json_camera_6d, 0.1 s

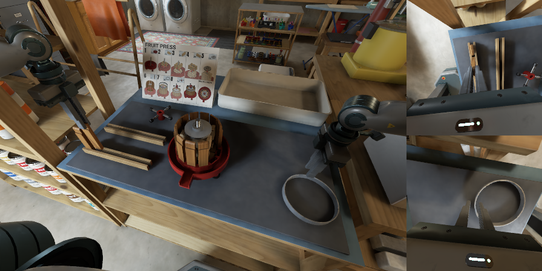R 380 123 607, 0 69 73, -29 69 -66, 24. L -415 -41 598, 0 69 72, 29 -69 66, 8. Base. Head 17 46. Camera 583, 0 -69 -72
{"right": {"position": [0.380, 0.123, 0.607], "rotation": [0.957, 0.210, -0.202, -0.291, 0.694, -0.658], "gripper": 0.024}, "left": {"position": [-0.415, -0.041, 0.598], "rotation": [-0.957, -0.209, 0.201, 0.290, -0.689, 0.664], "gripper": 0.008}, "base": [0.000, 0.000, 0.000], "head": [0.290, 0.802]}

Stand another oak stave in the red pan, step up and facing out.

{"right": {"position": [0.380, 0.123, 0.607], "rotation": [0.957, 0.211, -0.201, -0.291, 0.694, -0.658], "gripper": 0.024}, "left": {"position": [-0.375, -0.056, 0.559], "rotation": [-0.957, -0.211, 0.201, 0.292, -0.689, 0.664], "gripper": 0.000}, "base": [0.000, 0.000, 0.000], "head": [0.289, 0.802]}
